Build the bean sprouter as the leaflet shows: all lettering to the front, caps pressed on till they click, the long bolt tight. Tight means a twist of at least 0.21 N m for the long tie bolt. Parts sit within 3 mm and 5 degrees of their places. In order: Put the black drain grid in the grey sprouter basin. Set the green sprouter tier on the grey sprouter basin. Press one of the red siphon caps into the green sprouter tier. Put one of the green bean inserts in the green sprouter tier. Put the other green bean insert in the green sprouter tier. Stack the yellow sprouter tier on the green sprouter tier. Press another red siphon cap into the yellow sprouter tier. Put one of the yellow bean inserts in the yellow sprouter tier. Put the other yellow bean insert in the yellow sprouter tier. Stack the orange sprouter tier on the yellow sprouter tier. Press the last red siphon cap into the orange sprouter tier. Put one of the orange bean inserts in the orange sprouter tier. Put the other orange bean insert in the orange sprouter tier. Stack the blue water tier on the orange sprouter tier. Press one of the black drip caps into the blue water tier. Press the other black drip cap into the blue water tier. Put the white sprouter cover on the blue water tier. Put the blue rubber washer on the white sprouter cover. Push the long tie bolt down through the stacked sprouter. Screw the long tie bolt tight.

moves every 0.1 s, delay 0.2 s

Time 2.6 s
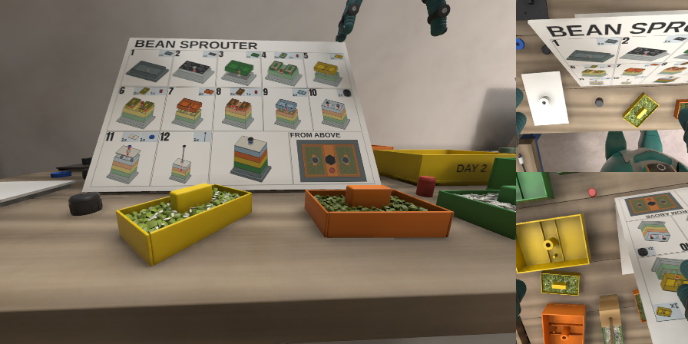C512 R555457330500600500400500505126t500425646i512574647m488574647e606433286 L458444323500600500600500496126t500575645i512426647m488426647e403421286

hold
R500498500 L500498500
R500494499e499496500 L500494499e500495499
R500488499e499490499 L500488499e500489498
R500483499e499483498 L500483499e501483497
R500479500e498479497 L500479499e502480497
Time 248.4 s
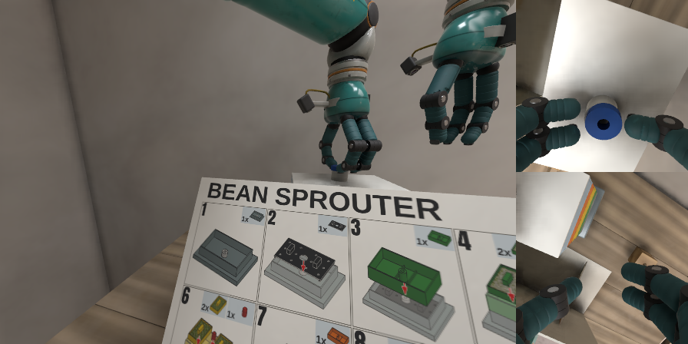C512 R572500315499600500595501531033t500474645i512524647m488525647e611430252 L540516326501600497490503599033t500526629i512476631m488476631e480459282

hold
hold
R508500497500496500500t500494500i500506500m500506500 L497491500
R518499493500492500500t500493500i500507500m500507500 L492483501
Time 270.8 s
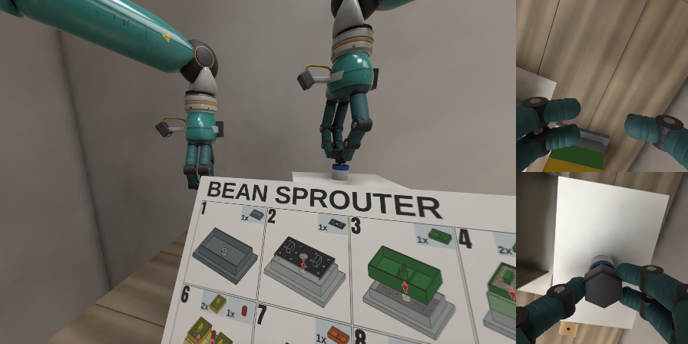C512 R539507327500600501500499600023t500480645i512520646m488521646e593446275 L475526336500600500490500599033t500526629i512476631m488476631e419454287

R500499500500556501500e497491497
R500499499500556501500
R501500499500556500500
R500500499500556500500
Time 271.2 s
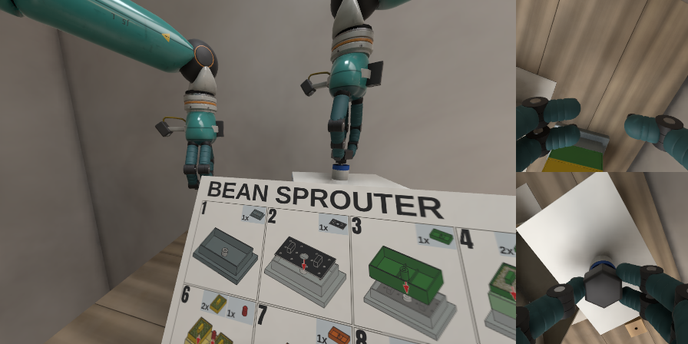C512 R539507327500600501562499578023t500480645i512520646m488521646e593444274 L475526336500600500490500599033t500526629i512476631m488476631e419454287

R500499499500556500500e497490497
R500499498500557501500
R500499498500556501500
R500499498499556500500e495490497
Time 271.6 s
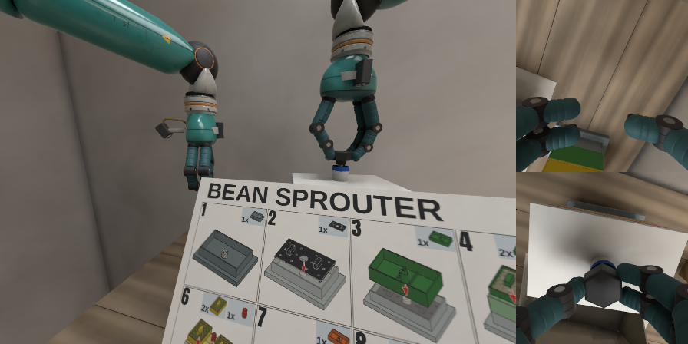C512 R539508327500600501600500497023t500480645i512520646m488521646e591441273 L475527336500600500490500599033t500526629i512476631m488476631e419455287

R499500498499554500500
R500500498500541500500
R500499498500530500500
R500500498500536500500
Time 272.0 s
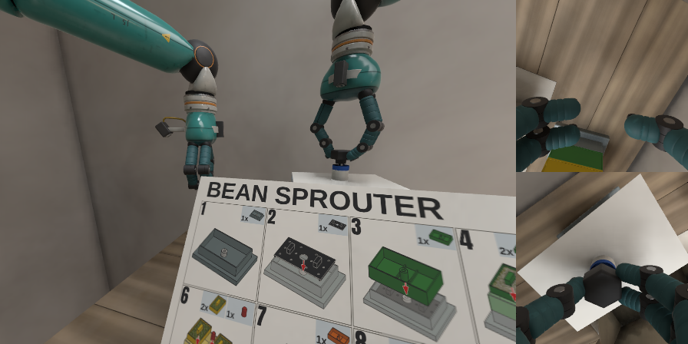C512 R539507327500600501566500424023t500480645i512520646m488520646e589437272 L475526336500600500490500599033t500526629i512476631m488476631e419454287

R499500498500548500500e494490497
R499500498500555501500
R499500498500556501500
R499500499499556500500e490489497
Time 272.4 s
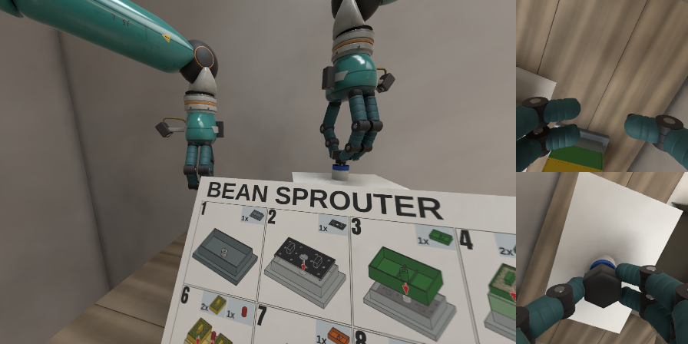C512 R539507327500600501514501401023t500480645i512519646m488520646e588434271 L475526336500600500490500599033t500526629i512476631m488476631e419455287

R499500499499556500500
R498500499500556500500
R498500499500556500500
R498500499500556500500
